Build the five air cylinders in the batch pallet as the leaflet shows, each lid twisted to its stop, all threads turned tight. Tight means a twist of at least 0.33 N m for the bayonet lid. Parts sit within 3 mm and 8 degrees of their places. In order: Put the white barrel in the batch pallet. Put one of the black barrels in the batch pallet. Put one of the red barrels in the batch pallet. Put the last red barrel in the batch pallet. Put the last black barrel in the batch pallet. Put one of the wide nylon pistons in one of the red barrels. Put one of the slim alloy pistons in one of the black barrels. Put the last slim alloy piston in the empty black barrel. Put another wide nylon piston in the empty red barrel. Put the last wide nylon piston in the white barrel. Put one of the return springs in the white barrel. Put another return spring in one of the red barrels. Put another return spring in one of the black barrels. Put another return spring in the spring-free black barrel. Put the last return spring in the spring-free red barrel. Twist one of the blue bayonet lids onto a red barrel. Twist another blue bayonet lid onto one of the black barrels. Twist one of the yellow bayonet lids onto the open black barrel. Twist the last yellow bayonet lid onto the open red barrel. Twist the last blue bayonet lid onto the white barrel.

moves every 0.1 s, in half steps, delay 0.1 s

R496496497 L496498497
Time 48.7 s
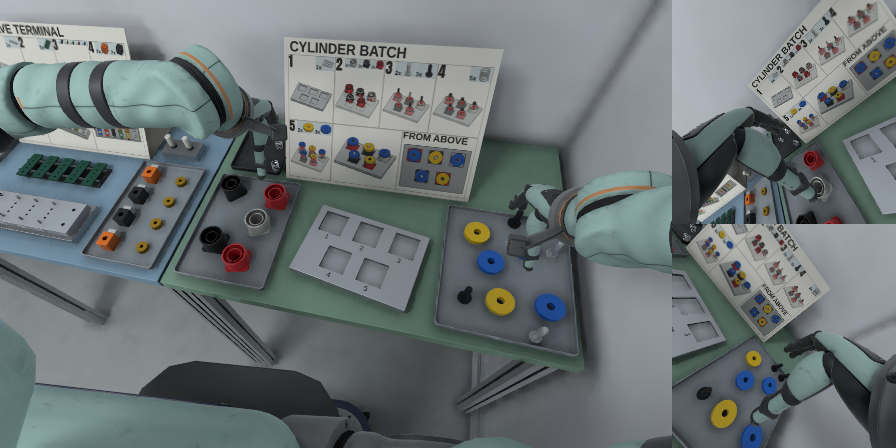C558 R559618315500600500511500599081t513490603i518589604m503590605e555521241 L467604350500600500489500401081t513510603i518411604m503411605e389565330

hold
Ri501500500
Rm501500500 L499496498
Ri502500500m502500500
R499498498
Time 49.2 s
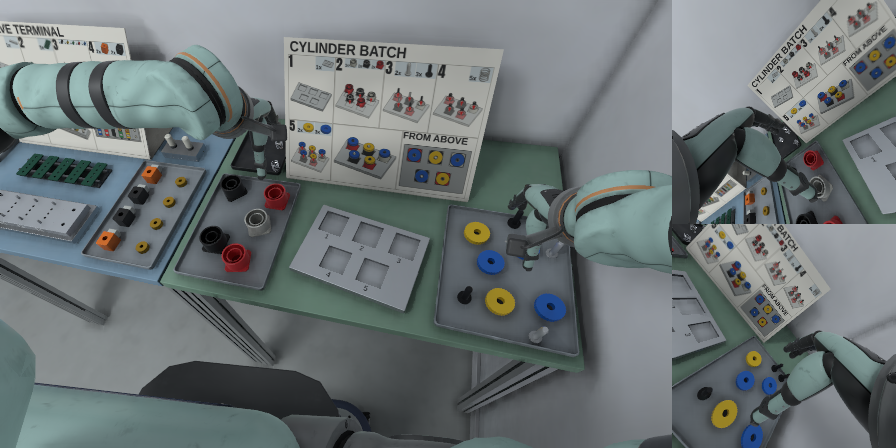C558 R558618315500600500511500599081t513490603i518589604m504590605e555521241 L467604350500600500489500401081t513510603i518411604m503411605e389565330

hold
hold
hold
L495500498m500501500
L485518502t500495501i500505501m500505500
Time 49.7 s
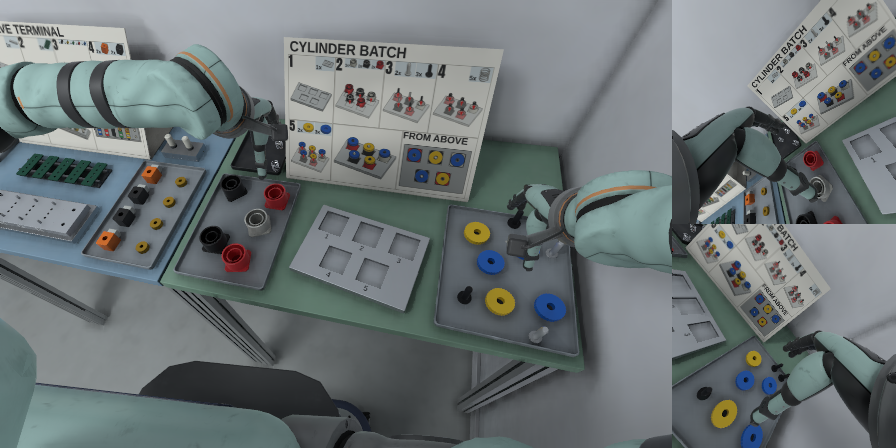C558 R559618315500600500511500599081t513490603i520589604m505590605e555521241 L467604350500600500489500401081t513510603i518411604m503411605e389566330

L472542504500498500500
L461566508500496500500m500504500
L454582512500496500500t500493501i500503501m500501500
L451588511500494500500t500499500i500501500m500501500
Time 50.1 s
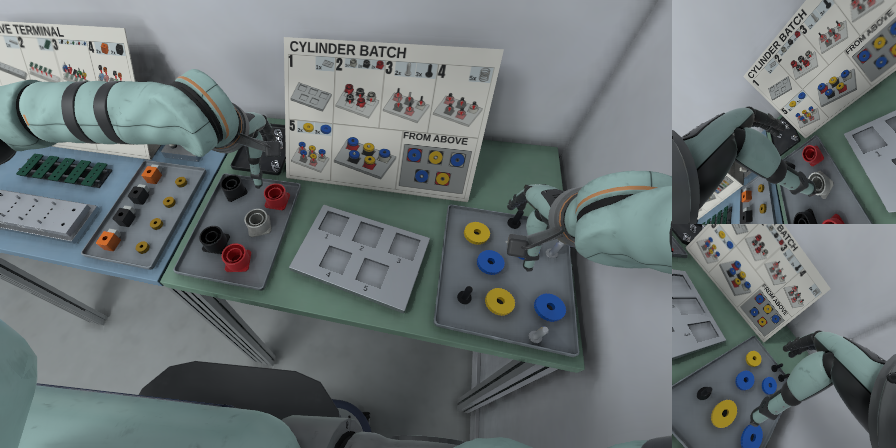C558 R559618315500600500511500599081t513490603i520589604m505590605e555521241 L462614351500600500490500400078t513506604i518416605m503415605e384572330

L451588511502494499500
L453588510502494499500e458570487
R498496497 L455588509500494500500i500499500
L463580507500496500500
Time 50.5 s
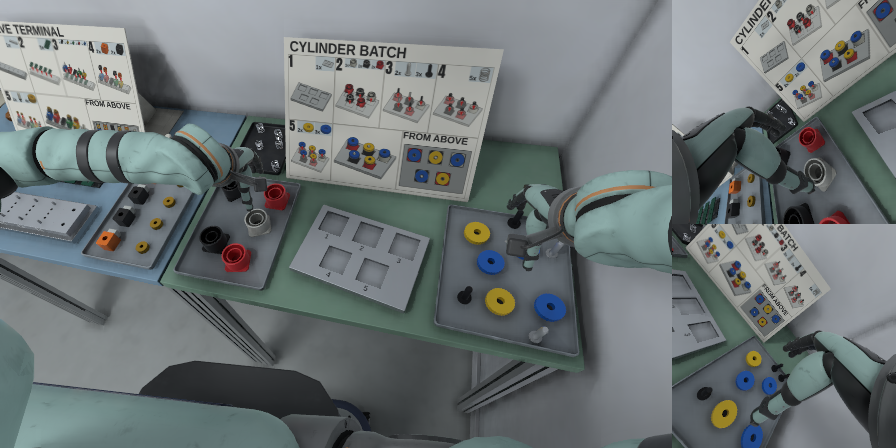C558 R559618315500600500511500599081t513490603i520589604m505590605e555521241 L450637355500600500495500400075t513504604i518417605m503416605e373589327

L472570504500496500500
L483552503
L491536500
L497524499
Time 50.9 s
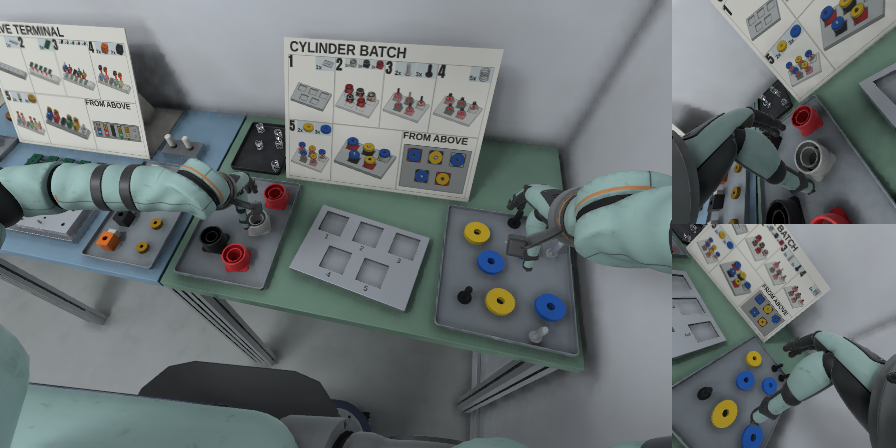C558 R558618315500600500511500599081t513490603i520589604m505590605e555521241 L445650356500600500497500400076t513504604i518416606m503416605e370596325

L499514498
L498506497
hold
hold
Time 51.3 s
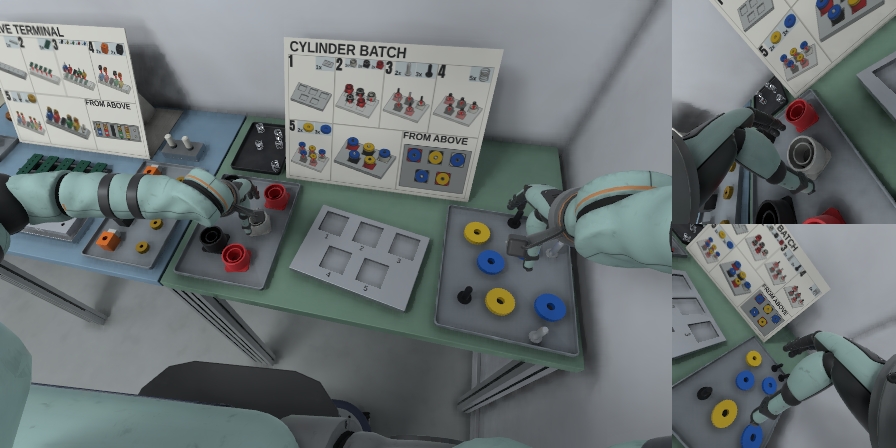C558 R559618315500600500511500599081t513490603i520589604m505590605e555521241 L445654356500600500497500400076t513504604i518416606m503416605e370599325

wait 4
L496494497
hold
hold
hold
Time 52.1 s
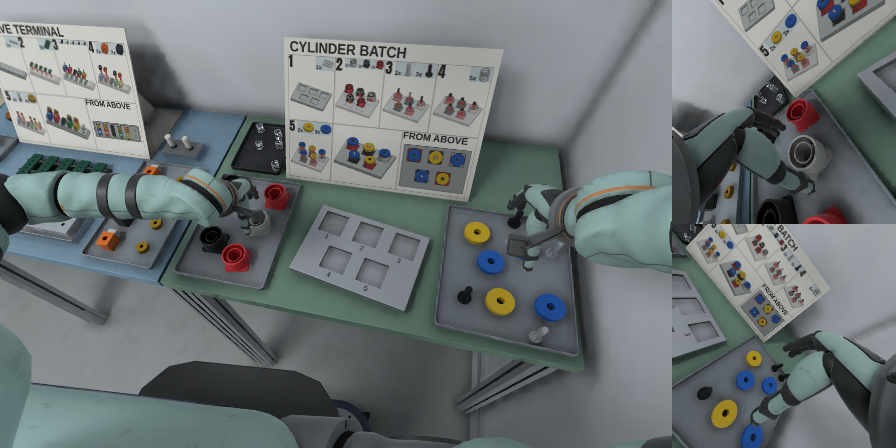C558 R559618315500600500511500599081t513490603i520589604m505590605e555521241 L445654356500600500497500400076t513504604i518416606m503416605e370599324

L502508499t500494500i500505500m500506500
L504520503t500488500i500510500m500511500
L501526502t500488500i500510500m500512500
L500526500t500489500i500510500m500512500
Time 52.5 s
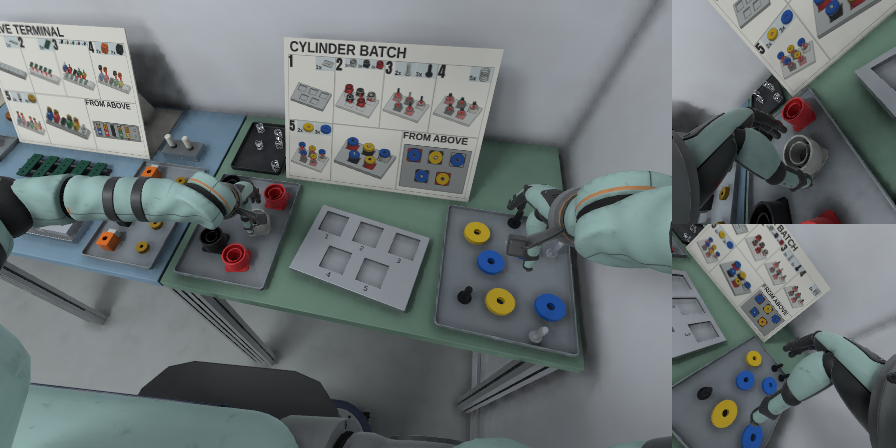C558 R559618315500600500511500599081t513490603i520589604m505590605e555521241 L445658356500600500497500400057t513495605i518425606m504426605e371601324

L499518498t500488500i500510500m500512500
L497510499t500488500i500510500m500512500
Lt500499500i500499500m500502500
Lt501485498i500508499m500502499
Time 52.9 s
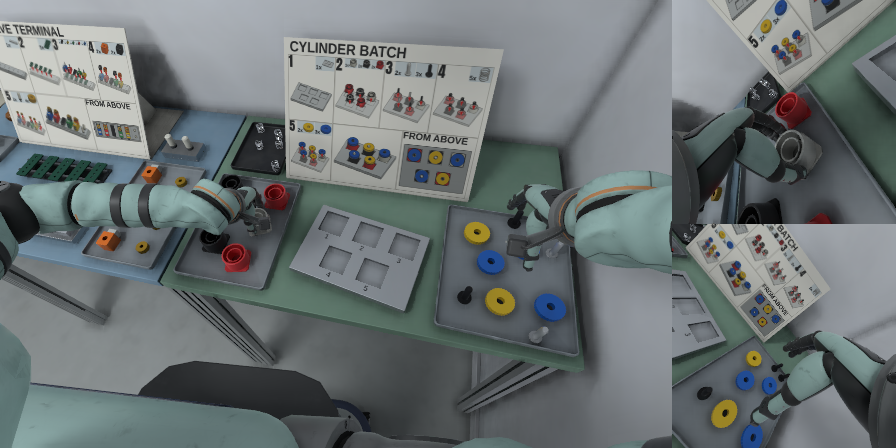C558 R559618315500600500511500599081t513490603i520589604m505590605e555521241 L446661356500600500497500400044t513489605i518431606m503434606e371603324

Lt502470492i499518496m500507497
Lt504460486i499526493m500512496
L501496497t504462486
L510480494502502499500t504460485i499528492m501515496
L526464490502506499500t504461485
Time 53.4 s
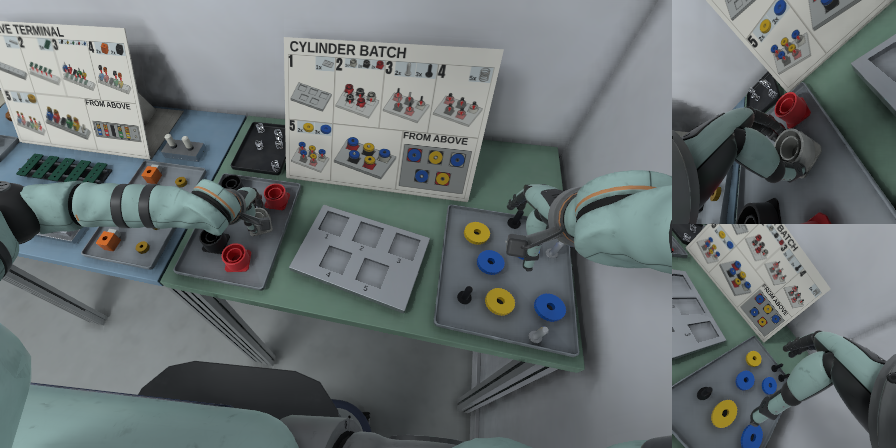C558 R559618315500600500511500599081t513490603i520589604m505590605e555521241 L447660356500600500497500400041t513486605i518432605m503434605e372603324

L553462484500512500500
L580468479500518500500e563486518
L589476476500522500500
L593482474500524500500
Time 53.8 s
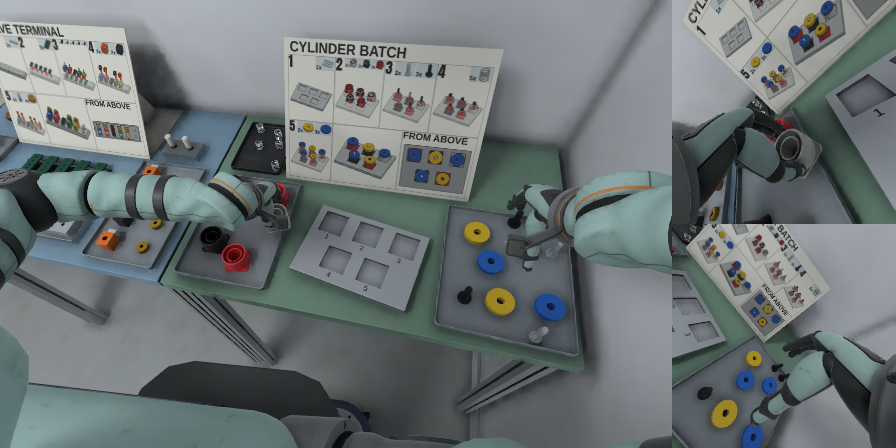C558 R559618315500600500511500599081t513490603i520589604m505590605e555521241 L463654352500600500484500401041t513486605i517432605m503435605e384600327

L593486474500526500500
L593488474499528498500
L593490474501528497500
L593492474502528499500
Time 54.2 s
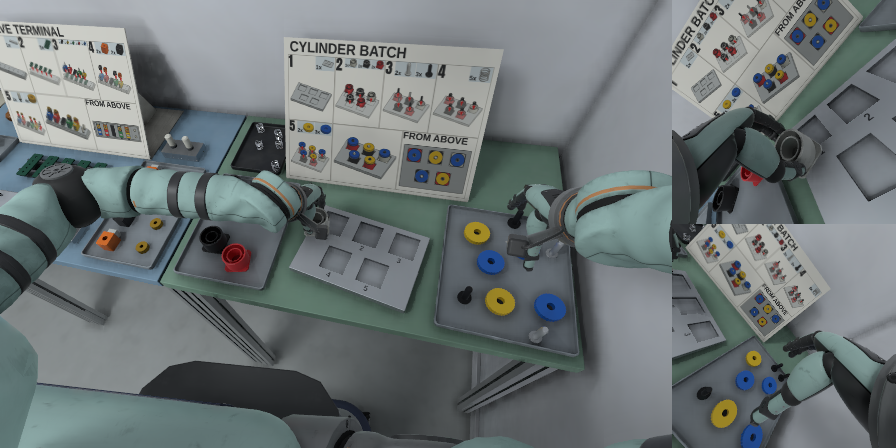C558 R559618315500600500511500599081t513490603i520589604m505590605e555521241 L484652347500600500464500407041t513486605i517432605m503435605e401600327

L595494473502528499500e576496488
L593496474501526497500e575494483
L591498475501524497500
L589498476501524497500
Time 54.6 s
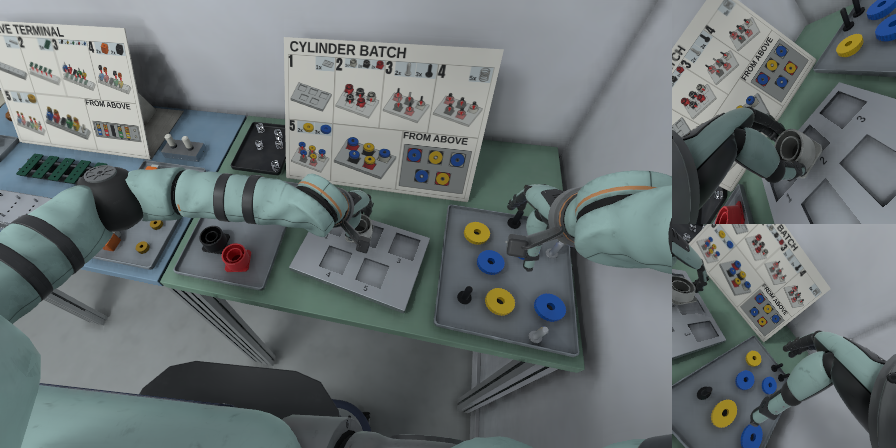C558 R559618315500600500511500599081t513490603i520589604m505590605e555521241 L505651341499600500446499416041t513486605i517432605m503435605e418599323

L579500477501520497500e569492471
L563502481501514497500e562476475
L543504487e547472481
L526506493501502497500e533478486
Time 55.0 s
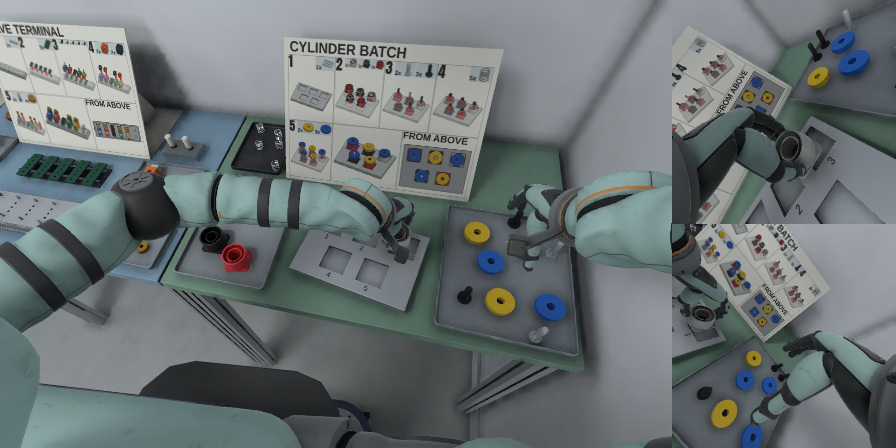C558 R559618315500600500511500599081t513490603i520589604m505590605e555521241 L520653338500600500437500422041t513486605i517432605m503435605e432595318

L511510496e520488491
L500510500t503460484e510494494
L497504499
hold
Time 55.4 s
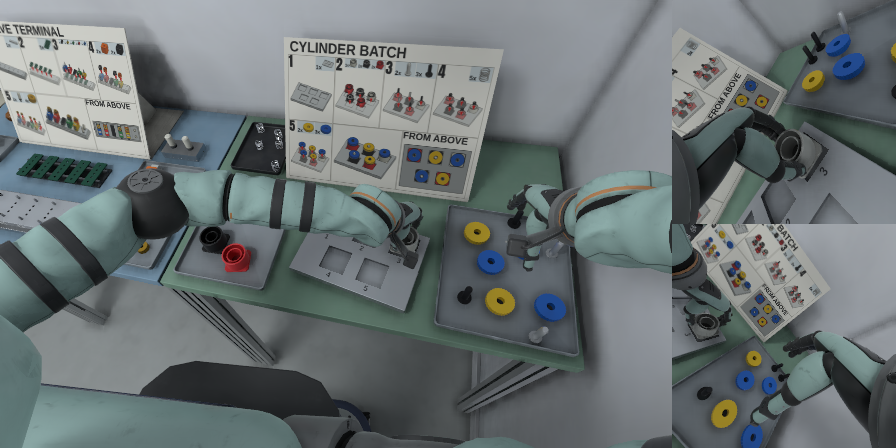C558 R559618315500600500511500599081t513490603i520589604m505590605e555521241 L522655337500600500437500422041t513486605i517432605m503435605e434593316

hold
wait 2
L497498499500502500500
L496502497500504500500
L498504497
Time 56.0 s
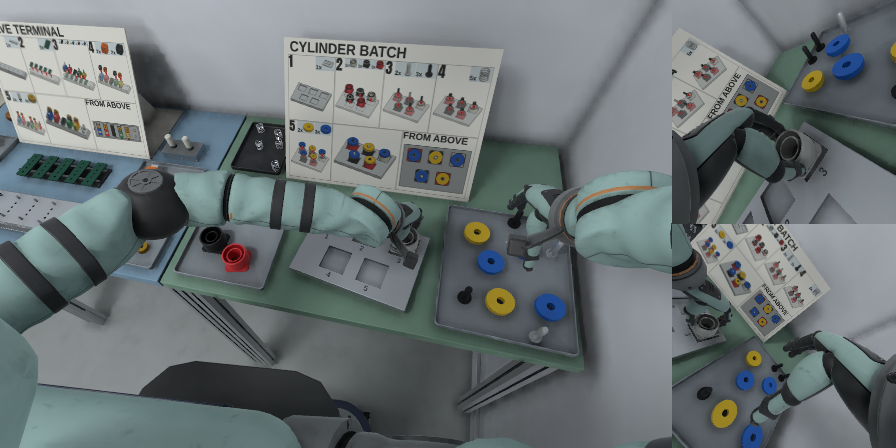C558 R559618315500600500511500599081t513490603i520589604m505590605e555521241 L522655337500600500437500423041t513486605i517432605m503435605e434593316

L499504498500502500500
L499506498
L496506497
L496504497
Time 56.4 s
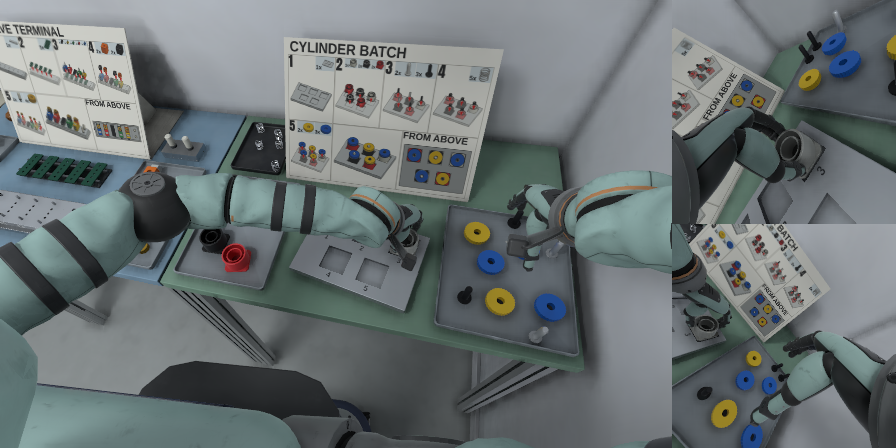C558 R559618315500600500511500599081t513490603i520589604m505590605e555521241 L522658337500600500435500424041t513486605i517432605m503435605e434595316

L497504499
L496506497
L496504497
L499500498
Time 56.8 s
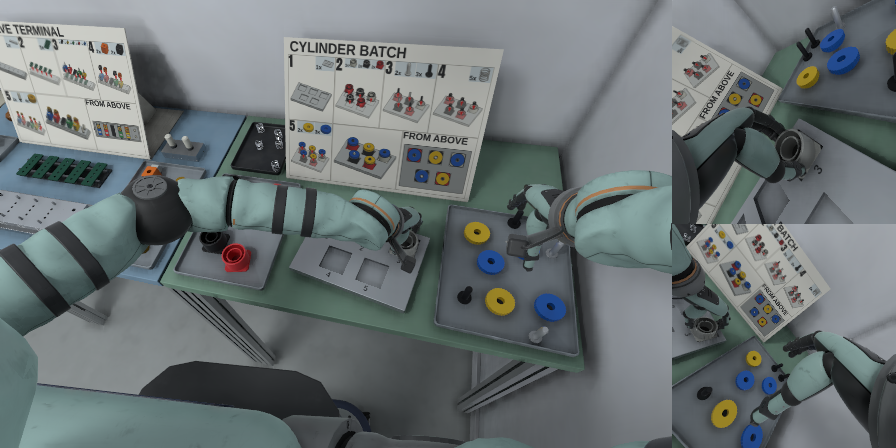C558 R559618315500600500511500599081t513490603i520589604m505590605e555521241 L522659337500600500435500424040t513486605i517432605m503434605e434596316

hold
hold
Lt501469490i500522495m501511497
Lt500489498i500507499m500504499
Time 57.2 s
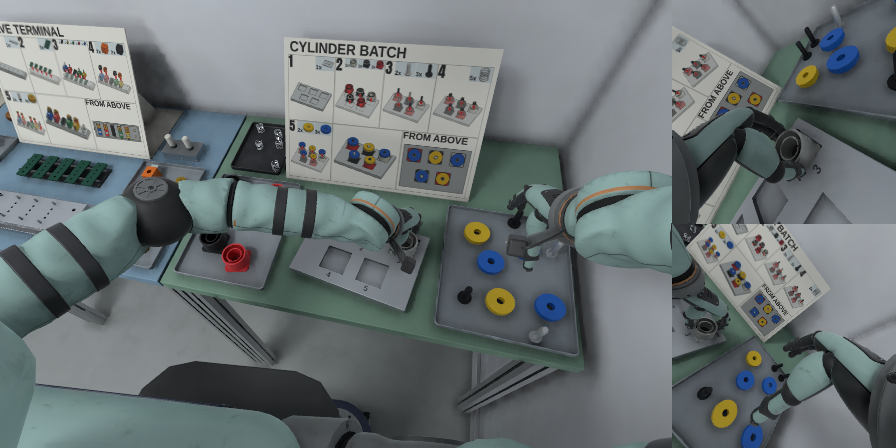C558 R559618315500600500511500599081t513490603i520589604m505590605e555521241 L522660337500600500435500424041t513486605i517432605m503434605e435596315

Lt500501500i500499500m500499500
L496498497t500501500i499499500m500499500
Lt500501500i499498500m500498500
L496492497t500501500i500498500m500498500
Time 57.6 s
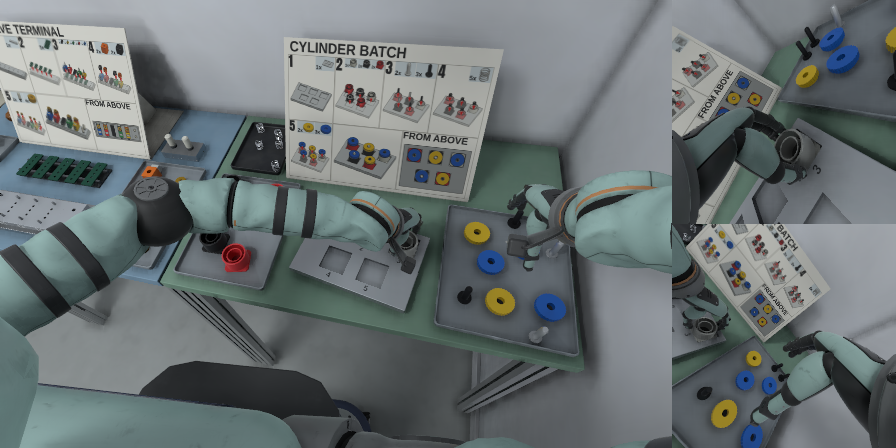C558 R559618315500600500511500599081t513490603i520589604m505590605e555521241 L522660337500600500435500424046t512489605i517430605m503432605e434596315

L496472497t500506500i500495500m500495500
L495454498t501511499i500490500m500489500
L475452500500498500500t500514500i500486500m501485500
L449456503500496500500t500512500i500488499m501487500
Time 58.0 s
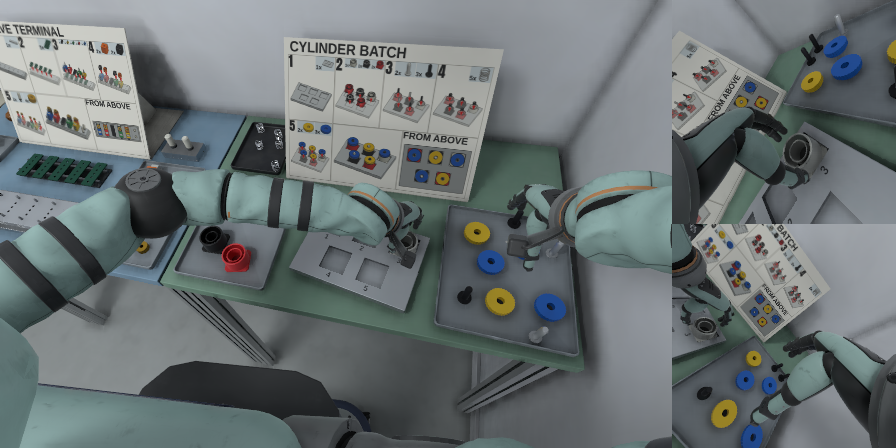C558 R559618315500600500511500599081t513490603i520589604m505590605e555521241 L520652337500600500436500423066t513499604i517419606m503422605e431592319

L421466505500494500500t500507500i500495500m501494500e432472542
L401476507500490500500t500502500i500501500m500499500e418474541
L393484509498488501500i500502500e412482535
L391490510498488501500e410484527
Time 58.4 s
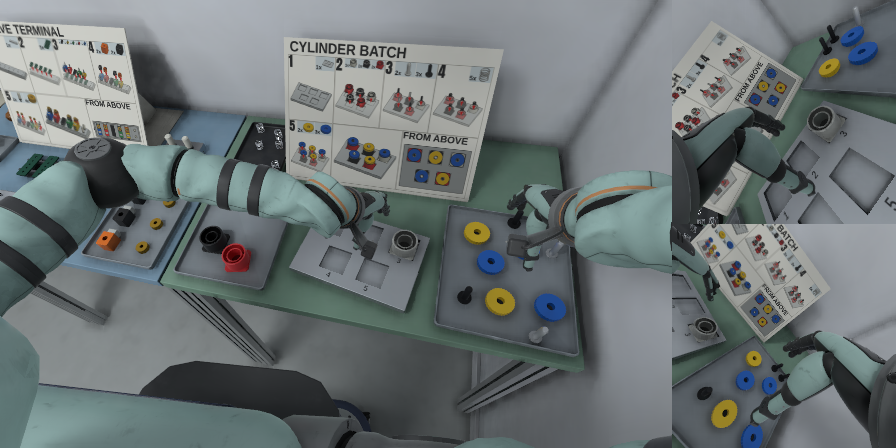C558 R559618315500600500511500599081t513490603i520589604m505590605e555521241 L501647339501600501441501419077t512505605i517416605m503416605e413586327

L390494508499486503500
L390494508499486503500
L390496508499486503500
L390498508498486501500
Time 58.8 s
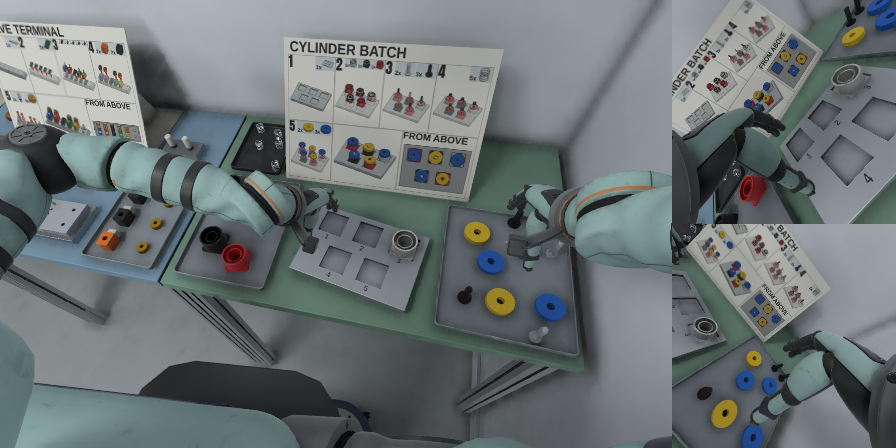C558 R559618315500600500511500599081t513490603i520589604m505590605e555521241 L477646341501600501450501414077t512505605i517416605m503416605e392584331

L390498508498486501500
L390500508499484503500
L391502510499484503500
L391504510498486501500e410486474
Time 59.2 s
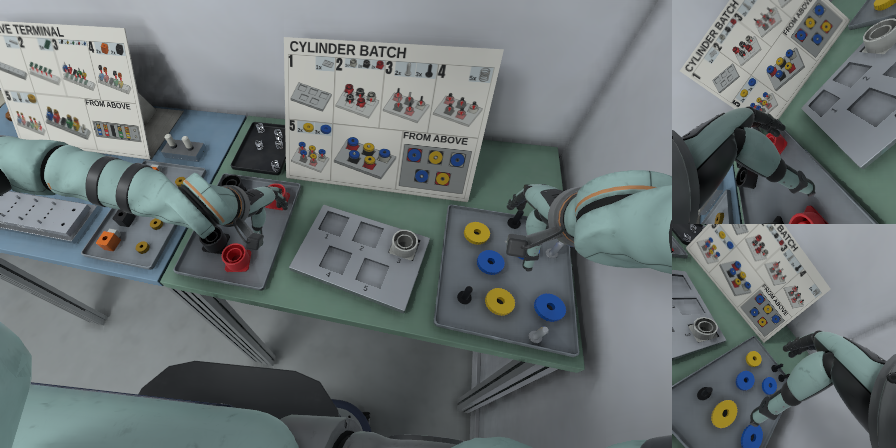C558 R559618315500600500511500599081t513490603i520589604m505590605e555521241 L456646343501600501458501409077t512505605i517416605m503416605e376583329

L390506508498488501500
L392508507499488503500
L404510508499490503500
L421514505498492501500
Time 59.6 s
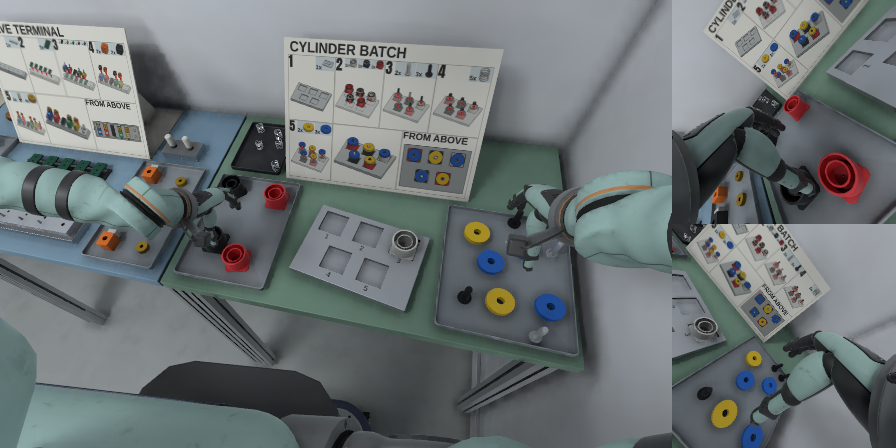C558 R558618315500600500511500599081t513490603i520589604m505590605e554521241 L430648346500600500468500405077t512505605i517416605m503416605e352580319

L445516503
L467518502500498500500
L484518500
L495514498
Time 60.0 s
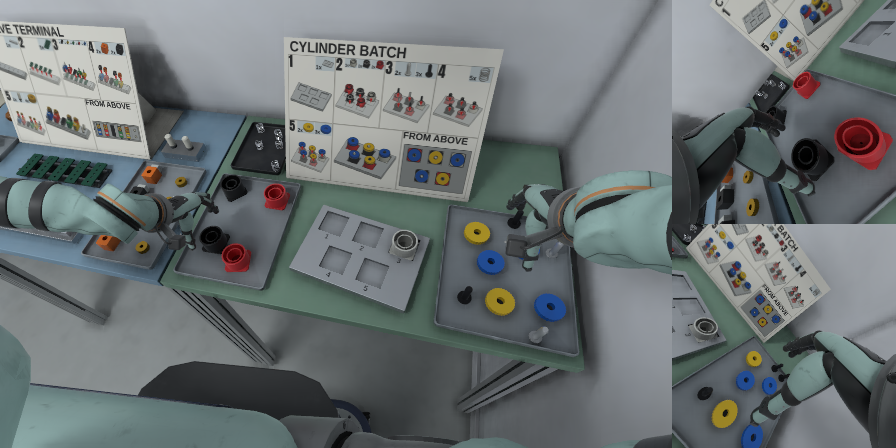C558 R558618315500600500511500599081t513490603i520589604m505590605e554521241 L422652346501600500470500405077t512505605i517416605m503416605e346581315

L499508498
hold
hold
hold
hold
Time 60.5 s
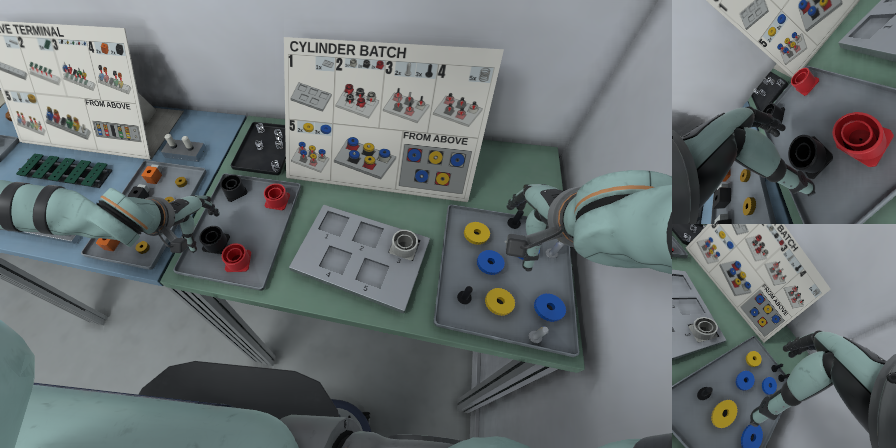C558 R558618315500600500511500599081t513490603i520589604m505590605e554521241 L422654346500600500470500405077t512505605i517416605m503416605e345582314

L503508498t500495500i500506500m500506500
L508520498t500489500i500511500m500511500e517514509
L506526499t500489500i501511500m500512500
L504526500t500490500i501511500m500512500
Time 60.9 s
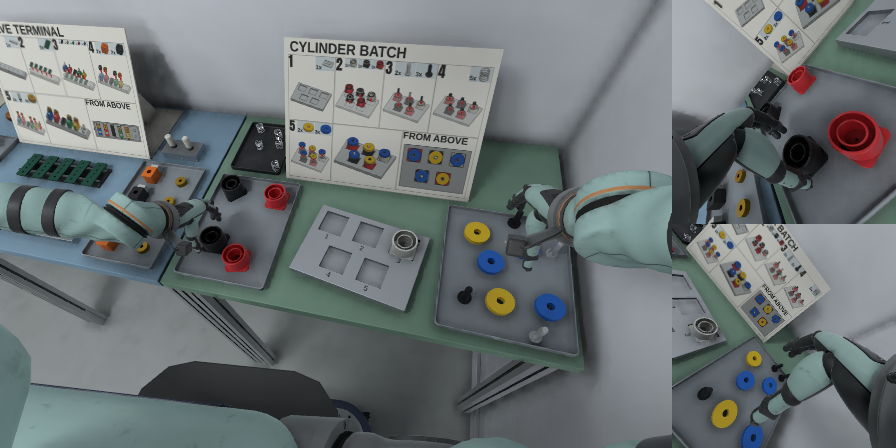C558 R558618315500600500511500599081t513490603i520589604m505590605e555521241 L423658347500600500470500405058t512496605i517426605m503426605e347585316

L501520497t500490500i500511500m500512500
L499510498t500490500i500511500m500512500
Lt500499500i500504500m500505500
L499500498t501487499i500508499m500503499
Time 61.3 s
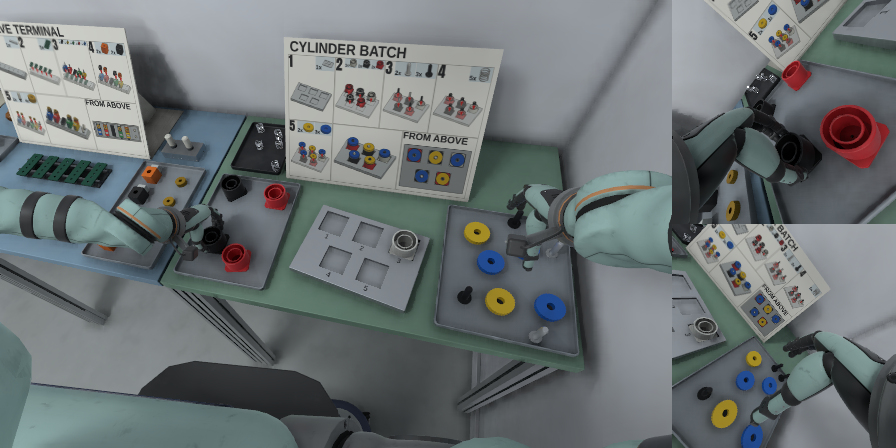C558 R558618315500600500511500599081t513490603i520589604m505590605e555521241 L424661347500600500470500405044t512491605i518434606m503435606e348587316

Lt502471494i499517496m500507497
Lt504459487i499524493m500512496
L499494498
L499474498t504459485i499527491m501515495
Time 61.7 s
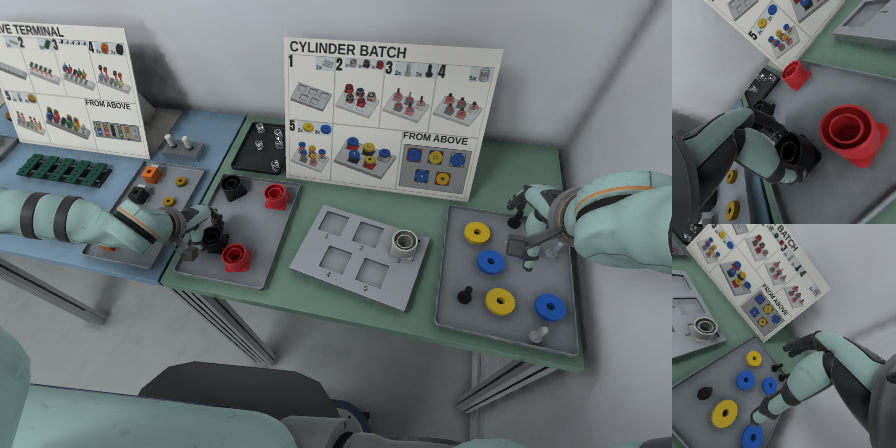C558 R558618315500600500511500599081t513490603i520589604m505590605e555521241 L423661346500600500470500405041t513489605i518435605m503435605e348587316

L499452498i499528491
L505446497
L517450497
L546464497501502502500e541484528
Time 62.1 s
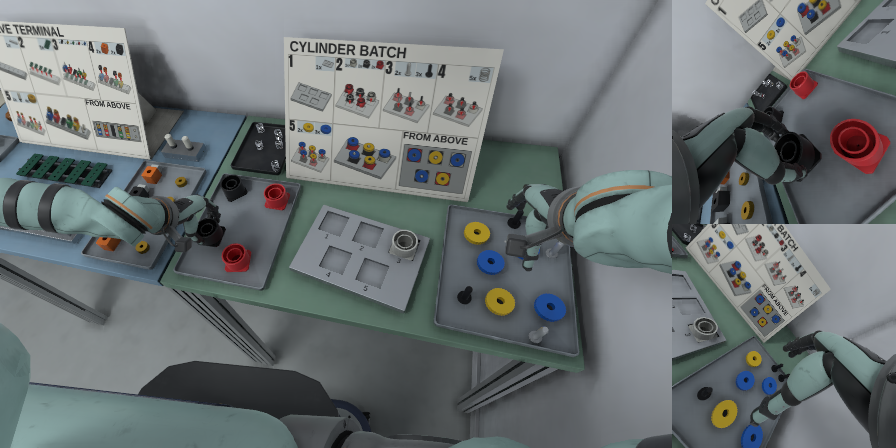C558 R558618315500600500511500599081t513490603i520589604m505590605e555521241 L425651346500600500470500405041t512489605i520435605m503435605e348581316

L579476498500504500500e572498543
L598484499500506500500e585504546
L604490497500508500500
L605492495500510500500
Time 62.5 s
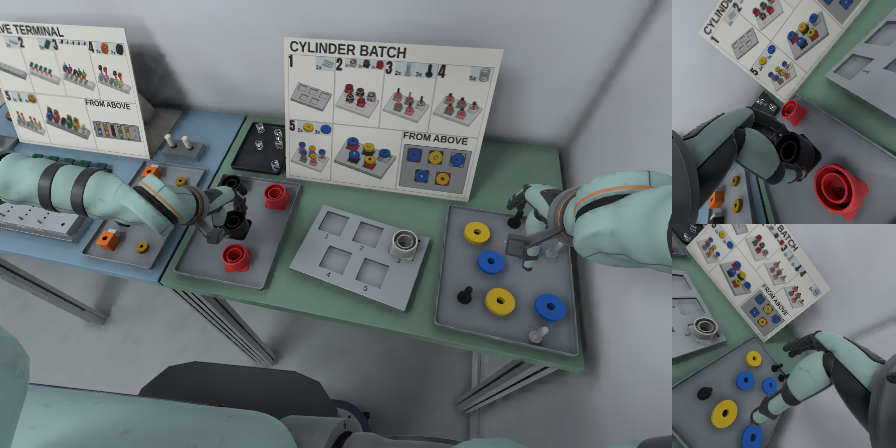C558 R559618315500600500511500599081t513490603i520589604m505590605e554521241 L445648346500600500466500406041t512489605i520435605m503435605e365582326

L605492495502510499500
L605494495502510499500
L603498496501510497500
L604500497501510497500e594510505
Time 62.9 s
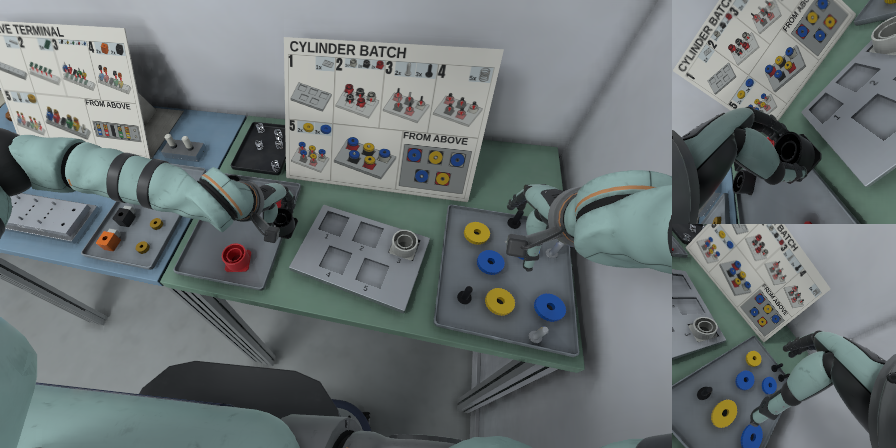C558 R559618315500600500511500599081t513490603i520589604m505590605e554521241 L466647346499600500459500409041t512489605i520435605m503435605e382584330

L604500497502510499500e598508499
L603502496502510499500e595514491
L601506497501508497500e592518484
L589510496501508497500
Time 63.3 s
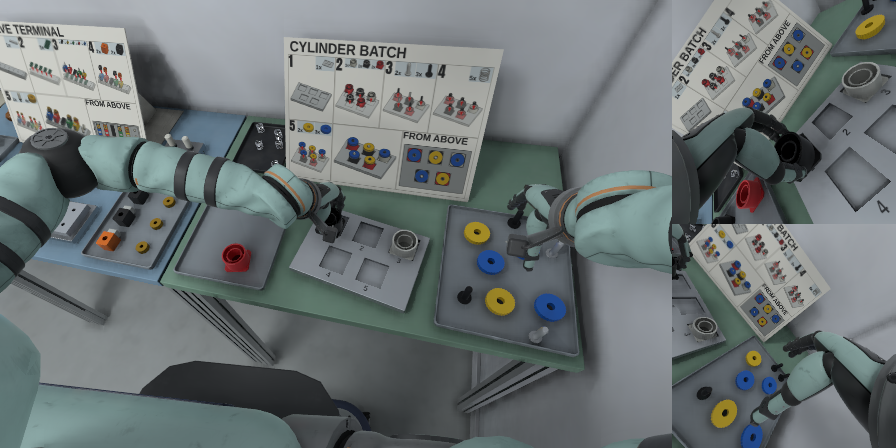C558 R559618315500600500511500599081t513490603i520589604m505590605e554521241 L490649346499600500453499412041t512489605i520435605m503435605e403586330

L571512497
L550516500503504496500
L528518501
L509516500
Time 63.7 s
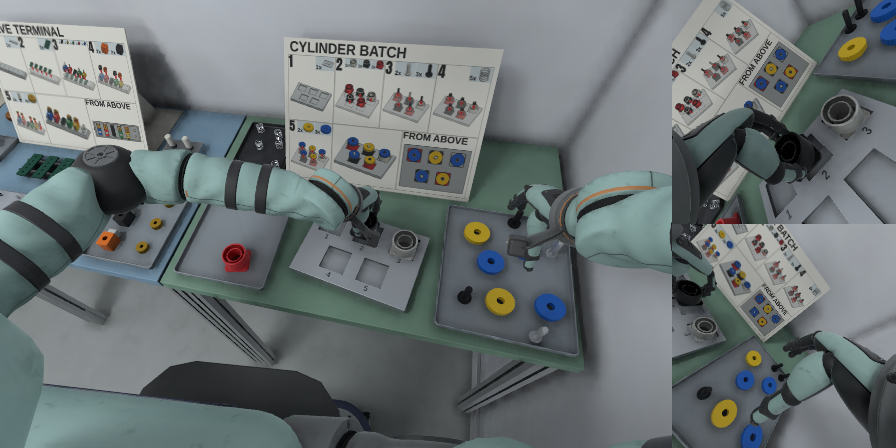C558 R559618315500600500511500599081t513490603i520589604m505590605e554521241 L505652345500600500450500414041t512489605i520435605m503435605e419590325

L500514500
L497508499
Lt505460486m501516496
hold
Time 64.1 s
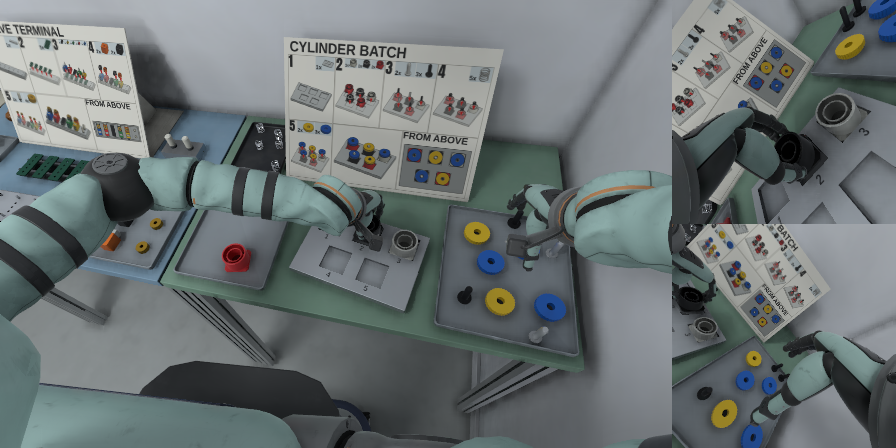C558 R559618315500600500511500599081t513490603i520589604m505590605e554521241 L506655345500600500450500414041t512489605i520435605m503435605e421593324

hold
L497498499
L496500500
L495502498
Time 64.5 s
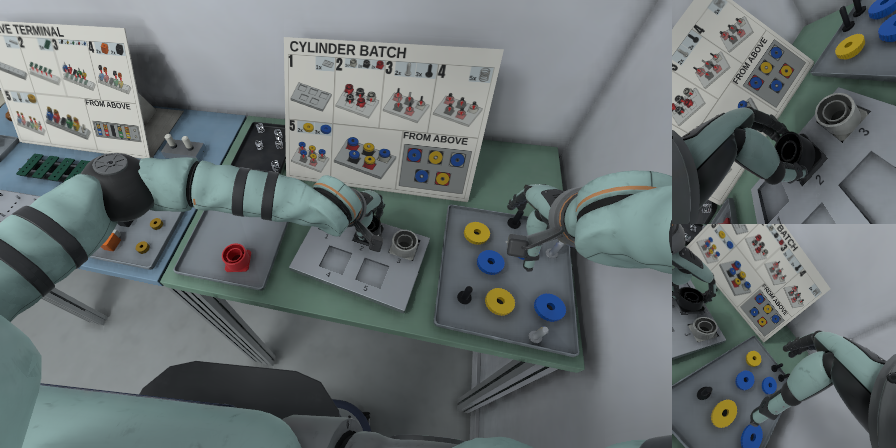C558 R559618315500600500511500599081t513490603i520589604m505590605e554521241 L505656346500600500450500414041t513489605i520436606m504435606e420593324

L496504497
L498506497
L498506497
L497506499
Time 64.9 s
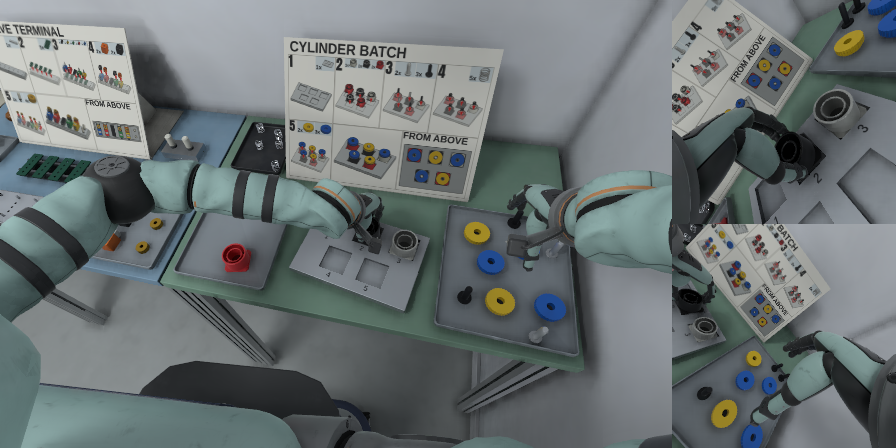C558 R559618315500600500511500599081t513490603i520589604m505590605e554521241 L505658345500600500450500414041t513489605i520436606m504435606e420594324

L497506499
L499504498t505459485
L499504498
L496504497
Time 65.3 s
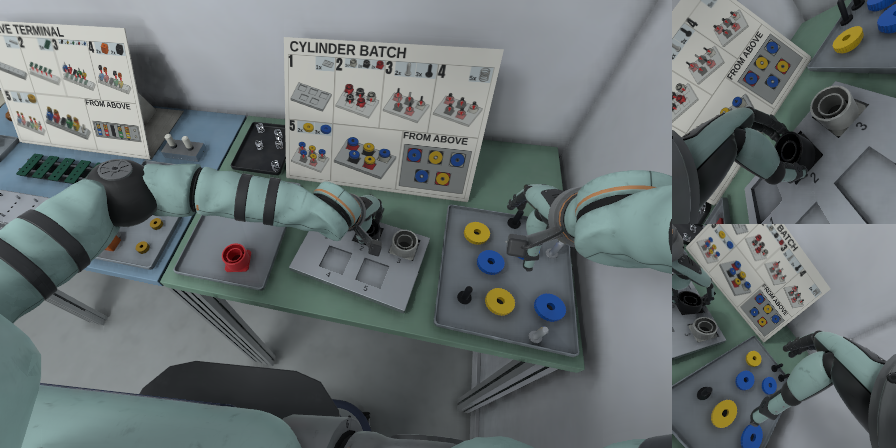C558 R559618315500600500511500599081t513490603i520589604m505590605e554521241 L505660346500600500450500414041t513489605i520436605m504436606e421595323

L496500497
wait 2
Lt502478496i498515497m500508498
Lt500499500i500500501m500501500
Lt500501500i500499500m500499500
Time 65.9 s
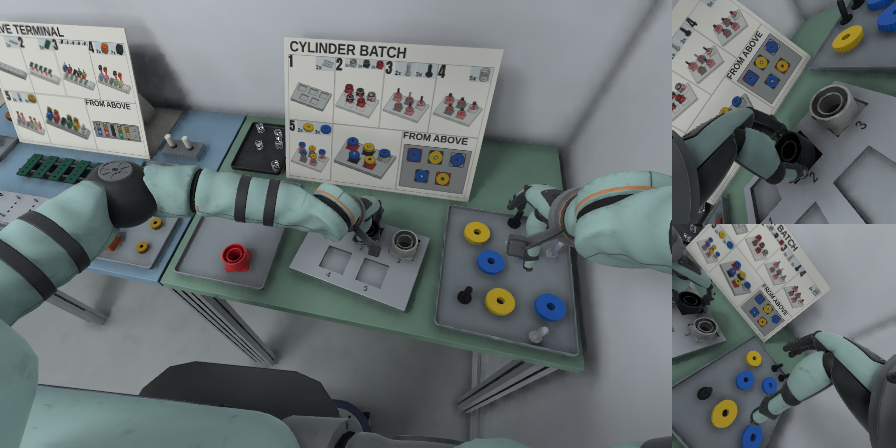C558 R559618315500600500511500599081t513490603i520589604m505590605e554521241 L505660346500600500450501414043t514490605i520435606m504435606e421595323

Lt500501500i500499500m500498500
Lt500501500i500498500m500498500
L498492497t500502500i500498500m500497500
L498472497t500507499i499492499m500493499
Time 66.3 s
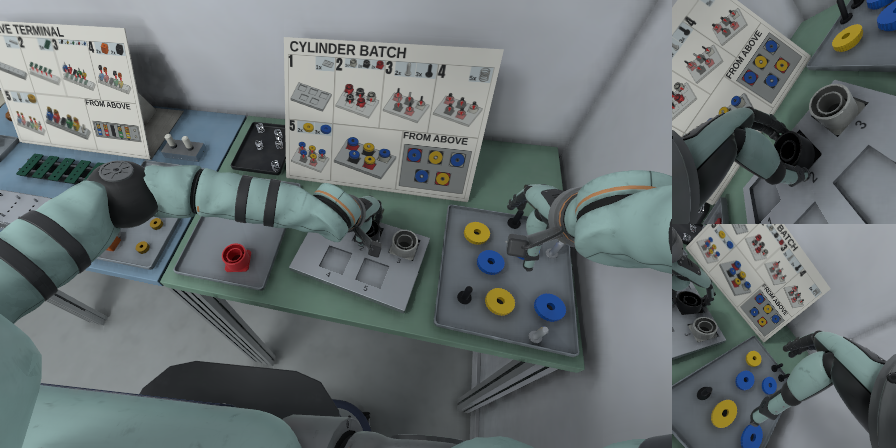C558 R559618315500600500511500599081t513490603i520589604m505590605e554521241 L505660345500600500450500414048t514492605i520432606m504432606e421595323

L496454500t500509499i499488499m500488499
L482450508t499512500i499484500m500485500e484466513
L462452519498498501500i499490500m499490500
L439464529498494501500t500504500i499497500
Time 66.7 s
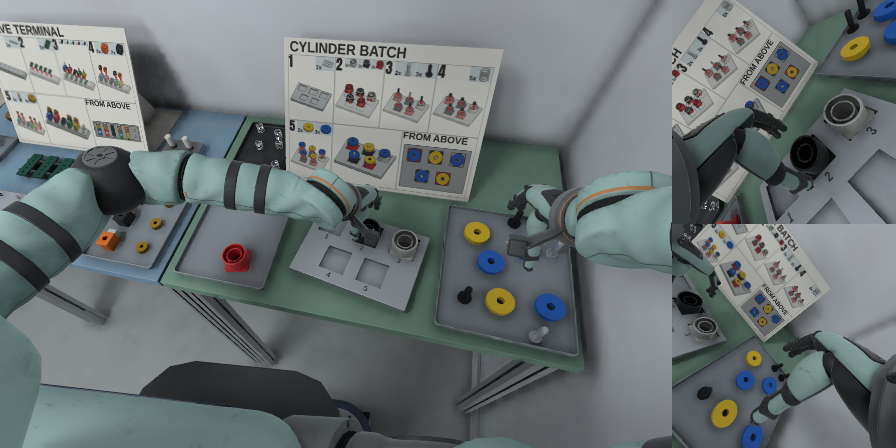C558 R559618315500600500511500599081t513490603i520589604m505590605e554521241 L503651347500600500450501414073t513503604i519417606m504419605e418590325

L420474542500490500500
L412484547500488500500
L412490547500486500500
L412494547501486502500
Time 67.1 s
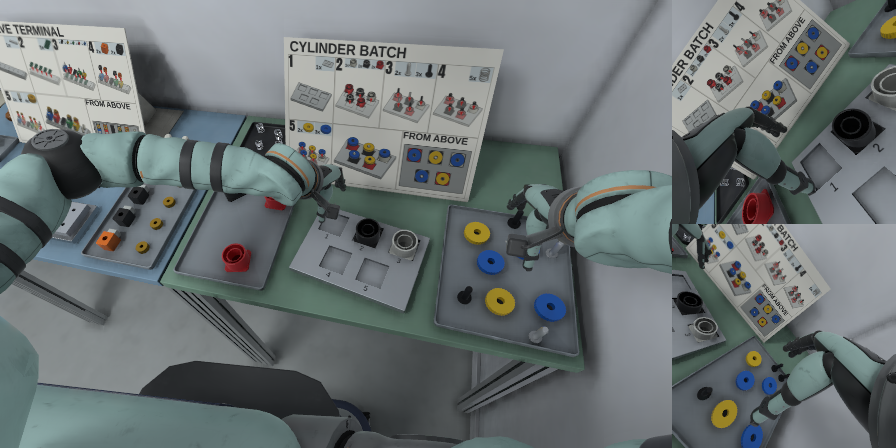C558 R558618315500600500511500599081t513490603i520589604m505590605e555521241 L483646358501600500458501409074t513505604i518420607m503417605e400586330

L412498547499488503500i500496498e436490504
L411502545498488501500e436492501
L414506543500488500500e439498497
L426512539500490500500
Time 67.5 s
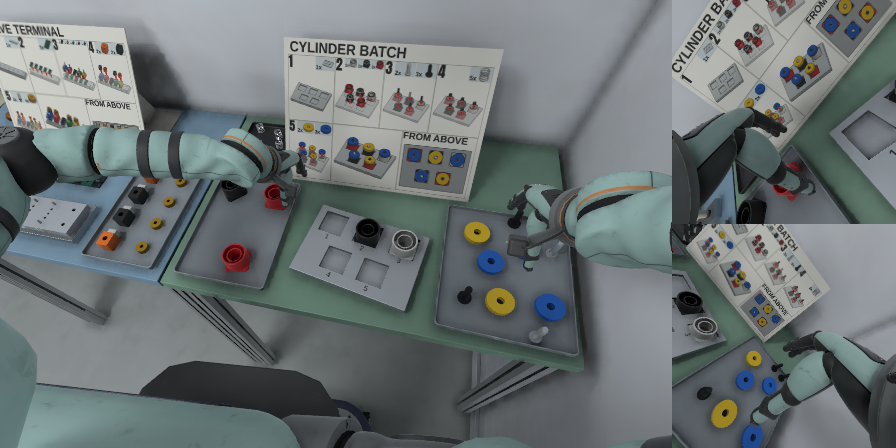C558 R559618315500600500511500599081t513490603i520589604m505590605e555521241 L464647368500600500467500406074t513505604i518420607m503417605e385585330

L441514530500494500500
L462518519501496502500
L478520510
L490518503
